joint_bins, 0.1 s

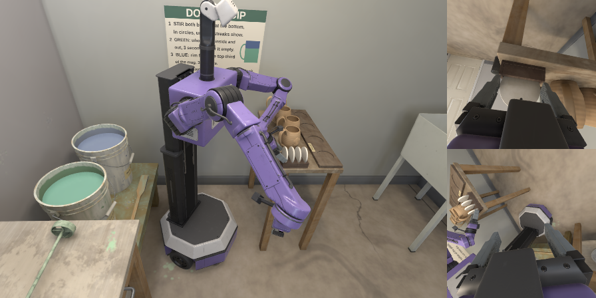R joints 133 18 -21 75 60 -98 -16, 522 -370 982, -11 56 -82, 8 -82 -57, 94. L joints 80 39 65 131 -17 125 84, 419 163 834, 63 34 -70, -47 88 0, 86. Torso joints 734. Base. Camera 543 -929 1629, -31 74 -60, 90 42 5

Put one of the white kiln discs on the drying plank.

128 128 128 128 128 128 128 255 128 128 128 128 128 128 128 207 128 128 128 128
